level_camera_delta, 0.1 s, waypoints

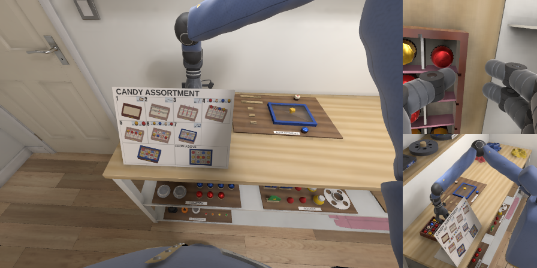R -33 492 563, 0 97 -22, 0 -22 -97, 33, tips 0 -29 177, 15 27 178, -15 27 179. Base. Camera 555, 0 75 67, 100 0 0

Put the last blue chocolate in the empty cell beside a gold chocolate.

R505500502500500500499t500500500i500500500m500500500 B500500500
